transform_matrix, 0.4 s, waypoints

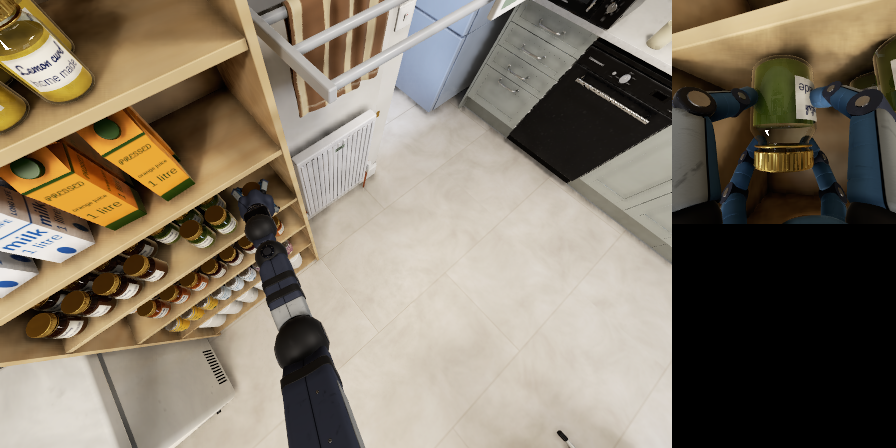R 671 154 1052, 75 17 -64, 31 75 58, 65, tips 0 -45 146, 43 0 145, 1 36 146, -37 -2 145. Base. Head -13 68. Camera 255 -13 1737, 36 -9 -93, -23 -97 0
matrix: -0.582 0.314 0.750 0.671 0.632 0.755 0.174 0.154 -0.511 0.576 -0.638 1.052; gripper: 0.065; thumb: 0.000 -0.045 0.146; index: 0.043 0.000 0.145; middle: 0.001 0.036 0.146; ring: -0.037 -0.002 0.145
base: 0.000 0.000 0.000
head: -0.234 1.194

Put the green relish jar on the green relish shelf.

matrix: -0.582 0.314 0.750 0.671 0.632 0.755 0.175 0.155 -0.511 0.576 -0.638 1.048; gripper: 0.050; thumb: 0.001 -0.019 0.137; index: 0.008 -0.017 0.129; middle: -0.017 0.007 0.131; ring: -0.009 0.014 0.134
